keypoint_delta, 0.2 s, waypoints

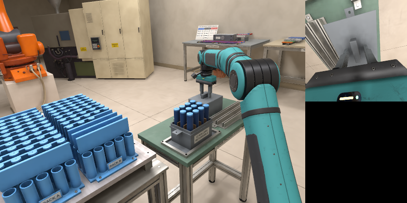R 280 458 1149, 0 100 0, -63 0 78, 45. Camera 536, -3 38 92, 100 8 0

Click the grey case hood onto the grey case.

R500500501472500534528499464
